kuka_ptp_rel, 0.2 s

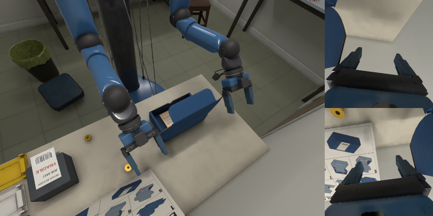R joints 2 13 92 7 -54 -9, 685 -213 941, 77 7 -63, -10 100 -1, 93. L joints 0 12 93 4 -54 -5, 679 202 941, 77 -6 -63, 7 100 0, 93. Torso joints 720. Base. Camera 773 -260 1453, -40 30 -87, 51 86 6

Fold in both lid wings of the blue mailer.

R: PTP_REL {A1 -0.45, A2 -2.49, A3 3.08, A4 -0.34, A5 -0.08, A6 0.40}
R: GRIP(94.0)
L: PTP_REL {A1 -0.47, A2 -2.59, A3 2.97, A4 -0.23, A5 0.22, A6 0.54}
L: GRIP(94.0)
